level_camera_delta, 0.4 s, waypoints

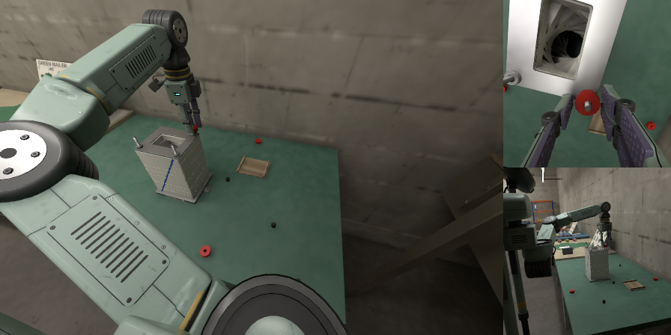R -189 318 497, 0 100 0, 4 0 100, 37. Base. Camera 571, 0 71 70, 100 0 0

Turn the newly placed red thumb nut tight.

R499499500500394500463 B500500500
